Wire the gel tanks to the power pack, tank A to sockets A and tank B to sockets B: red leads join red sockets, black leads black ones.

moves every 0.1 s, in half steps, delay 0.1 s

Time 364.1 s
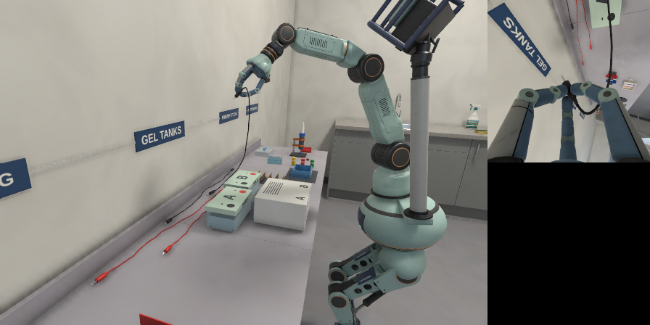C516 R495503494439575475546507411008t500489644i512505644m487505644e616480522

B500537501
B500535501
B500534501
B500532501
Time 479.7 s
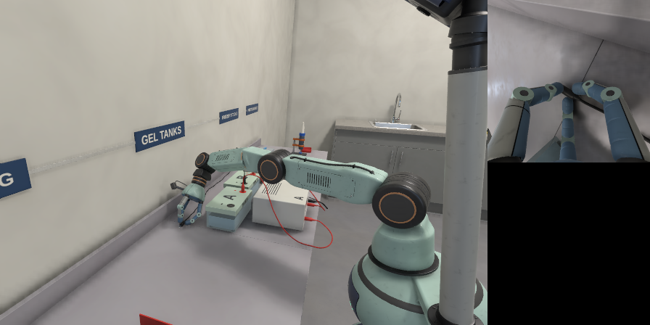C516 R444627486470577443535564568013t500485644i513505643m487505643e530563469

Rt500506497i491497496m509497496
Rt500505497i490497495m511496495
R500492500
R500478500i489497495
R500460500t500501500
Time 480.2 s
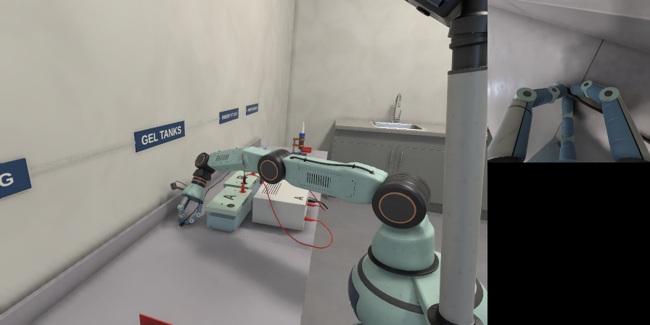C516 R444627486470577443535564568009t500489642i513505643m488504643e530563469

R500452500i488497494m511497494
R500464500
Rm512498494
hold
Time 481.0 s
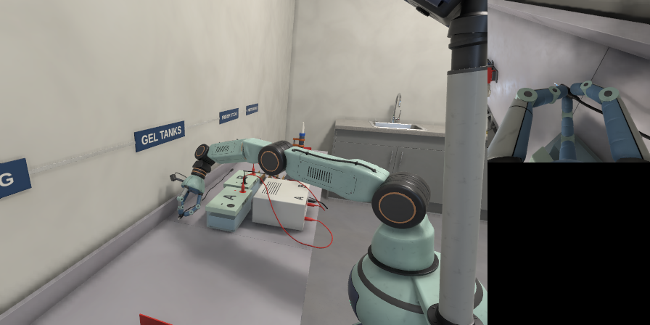C516 R443613484469576442536566566008t500489642i512504643m488504643e531546467

R494438460493528511500i489499495m510500495
R494444453495534515500t500499500
R495444444502536516500i490499495
R493434426509540518500t500499501
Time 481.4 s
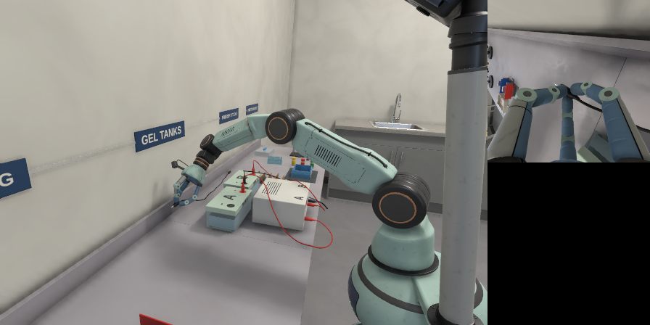C516 R441600475450569449542572556009t500489642i512505643m488505643e538517457

R495428413515542518500
R495426408521540518500
R492426405525536517500
R491424401526532514500
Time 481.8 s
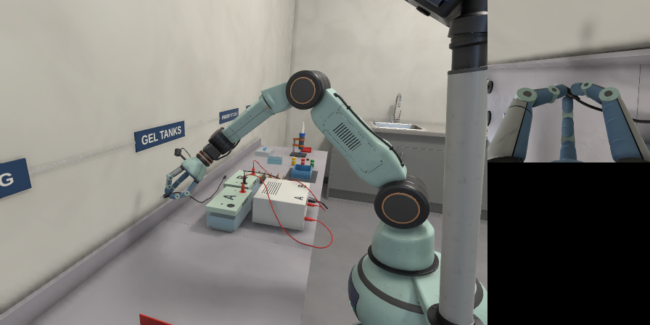C516 R439583458428565476548572551010t500488643i512505643m488505643e550492436

R491422395527528512500i490499495
R491422395527524510500
R489422398524522508500
R490430406518518504500m510500495
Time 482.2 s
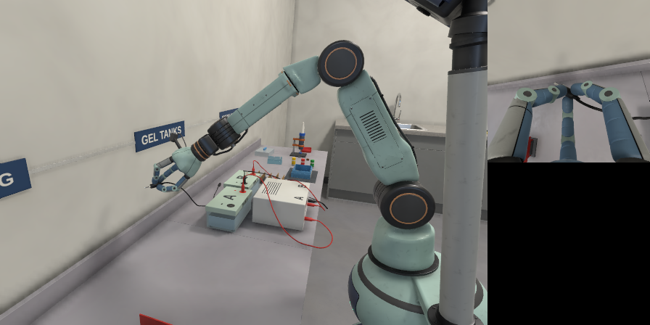C516 R437565435420560504552566554010t500488643i512505643m488505643e562482420

R492440418511514502500
R492438418511512500500
R493430409511512500500
R496424398508510499500
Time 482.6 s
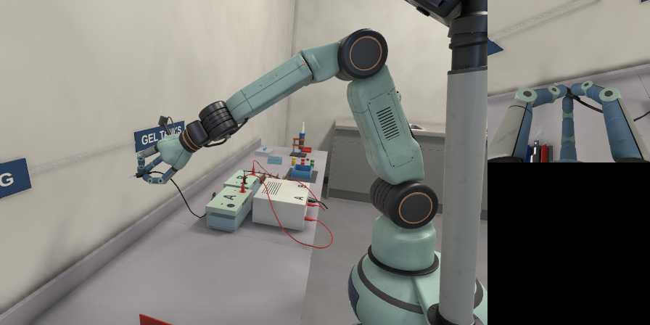C516 R435553419420558517557562554010t500488643i512505643m488506643e565480415

R497422395505508496500t500499501
R499420396502506495500
R504420397501504496500i489499495
R511418399499502496500
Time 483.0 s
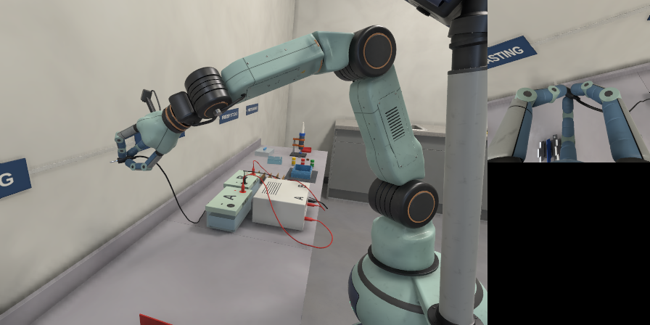C516 R436534393424560525562558553010t500488644i512505643m488506643e564480406

R518416400498498494500
R528416405495494493500
R543414413495492493500
R562416429497490492500
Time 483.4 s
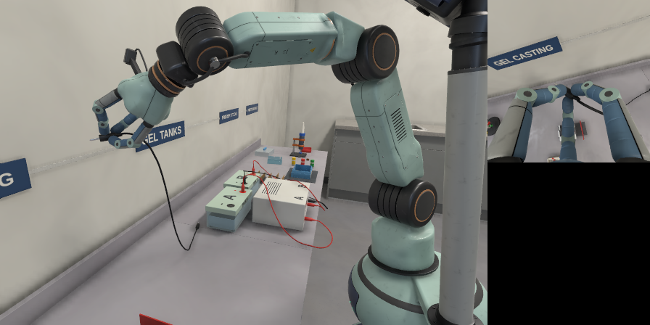C516 R441516372426564522564556553010t500487644i512506643m487506643e564481400

R584424455501486491500
R600442490506486487500
R605474533510490481500
R599504569517494477500
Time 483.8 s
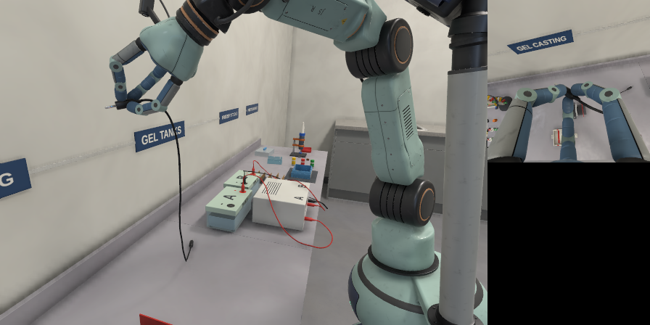C516 R461501364430569517563549560010t500487644i512506643m487506643e576476406

R581528592521498476500
R566544604525500474500i490499496
R553556608527502474500
R543564610529504473500
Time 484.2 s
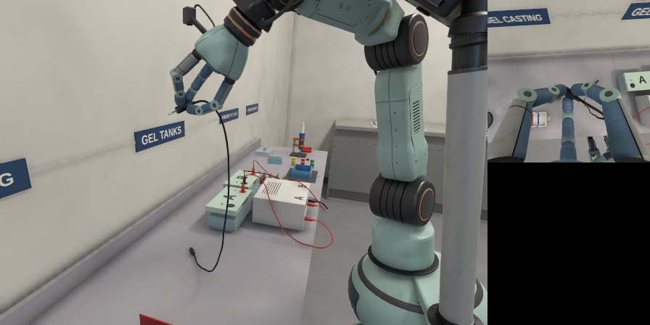C516 R476506381440576525567531567010t500487644i512506643m487506643e585473414

R533570611529506475500t500503498i493497496m508497496
R527572613529506475500
R522574611531504474500m508497497
R520576610531502474500t500501500
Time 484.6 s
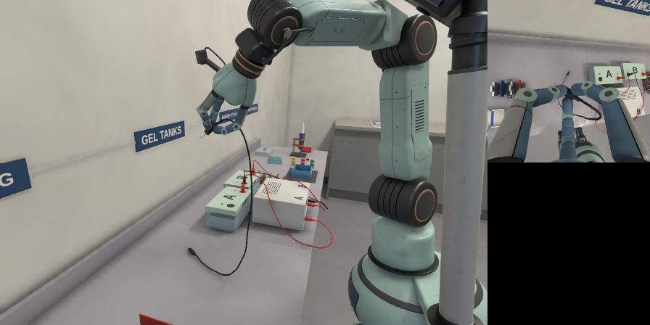C516 R485523408458579545572500569009t500489643i512505643m487505643e591472417

R515578607529500475500i492498497
R513580608529496473500m509499496
R513584608527494474500
R509584605525490474500
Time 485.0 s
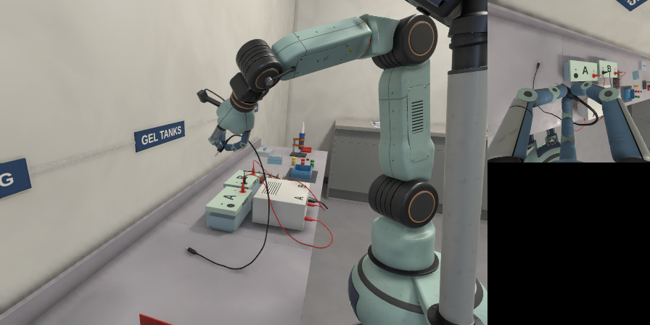C516 R488539431471574560568472567009t500489643i512505644m487505644e588473416

R509586605524486472500
R507590604522484471500
R506592602520480472500i492499496m510499495
R506592600515476471500
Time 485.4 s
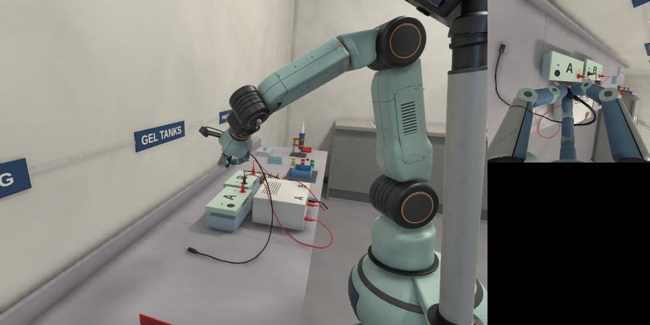C516 R490555451479569569556451567009t500489643i512505644m487505644e582474416

R507598597511472471500
R506598589507470472500
R505600579501468474500i491499496m509500496
R504594564498468477500
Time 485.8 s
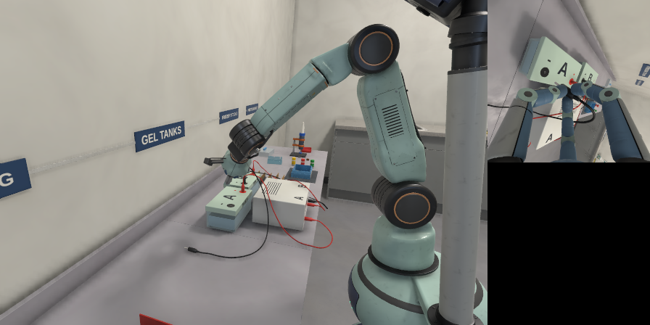C516 R491575472479567571530435570009t500489643i512505644m488505644e571478419

R504578541496472482500m510500496
R505552520496480489500t500500499
R504524505496490495500
Rm510499495
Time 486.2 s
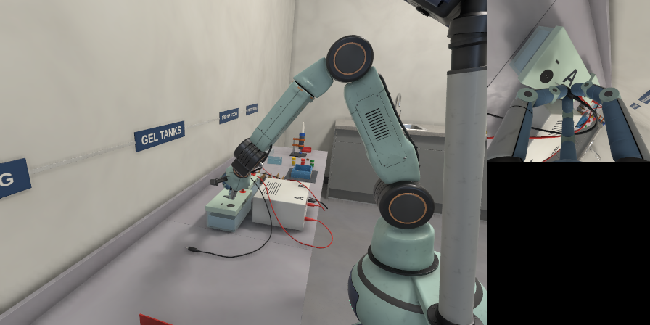C516 R491591481475571566507434575009t500489643i512506644m487505644e563482424

Rt500501499i493497496m508497496
Rt500501500
R500506500504500501500
R498514494511500502500
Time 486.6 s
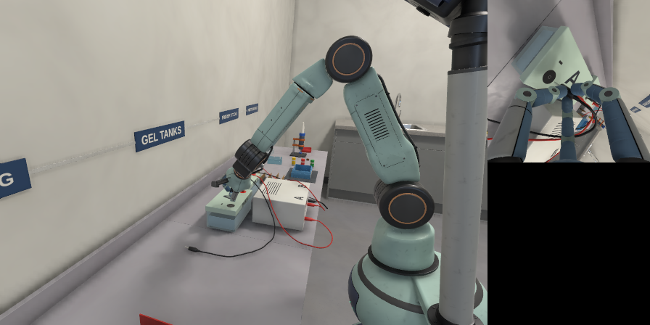C516 R491592481475572564505435575009t500489642i512505643m487504644e563482424

R497520491516500503500i493499497m508499497
R498520494
R501516502503500501500
R502514506m508499496
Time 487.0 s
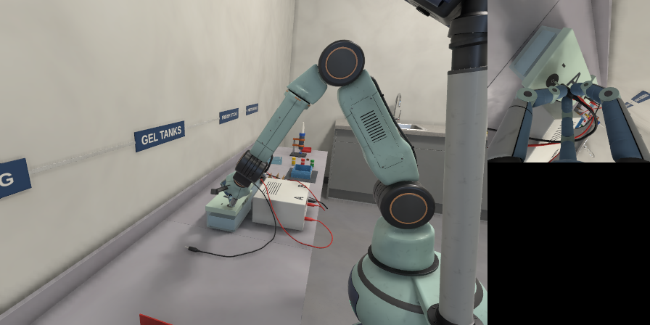C516 R490596480474566570506429570009t500489643i512505643m487504644e558484424

R502512506
R501510502
R500510500
hold
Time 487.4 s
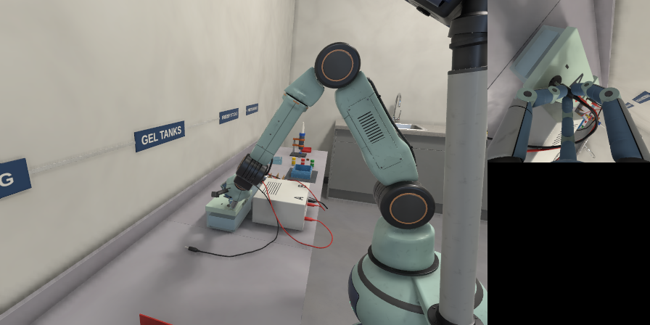C516 R491598481474566570507429570009t500489642i513506644m487505644e556485425

Ri492497496
hold
hold
R499510503
R499516503
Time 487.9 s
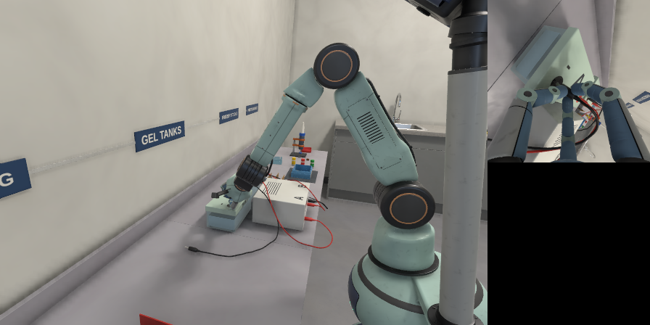C516 R491599481474566570507429570009t500489642i513506644m488505644e556486425

R499514503
Ri494498497m506498497
Ri498499499m502499499
R501504504497502499500t500498500i501500500m499500500
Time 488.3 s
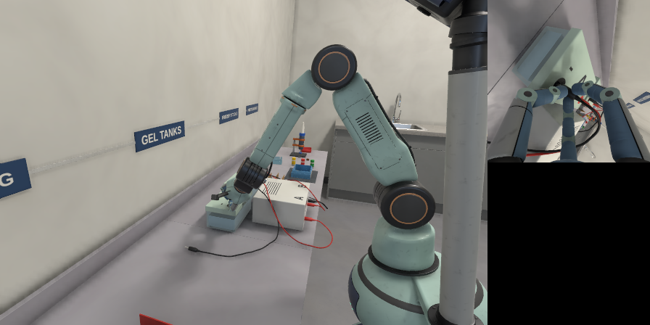C516 R491600481474566570507429570010t500490642i513506644m488506643e555486425

R500496506489506493500m498500500
R499488509478510486500
R496482508471512485500i499501500
R496480508469512485500
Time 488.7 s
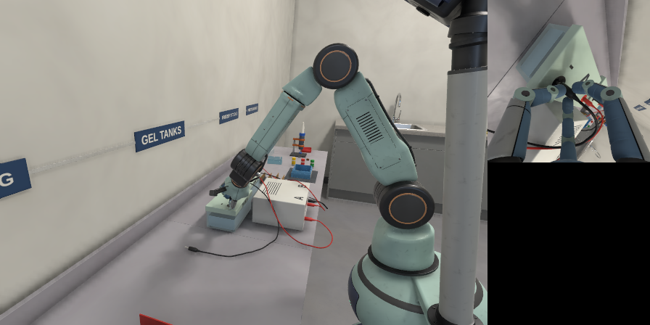C516 R491599482482575564506436577014t500486643i515506644m486506643e556486426

R496480508469510485500
R496480506471510483500t500502499
R496482506471512483500t500503499
R498484505471512485500i499500500
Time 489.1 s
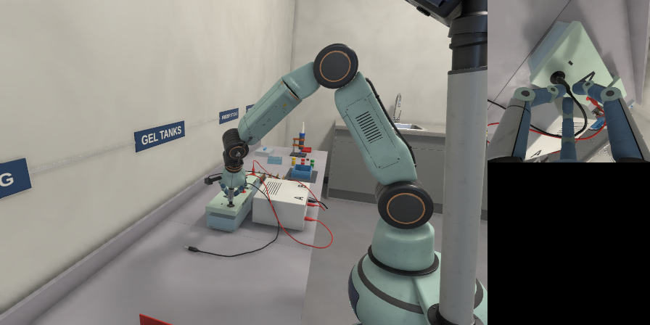C516 R491595482498590544507457590013t500488642i514507644m486506643e557486429

R499490503481506490500t500496502i501502501m498501502
R500498500492502496500t500493504i503503502m497503503
R500500500t500492504
Ri503502502m498503502
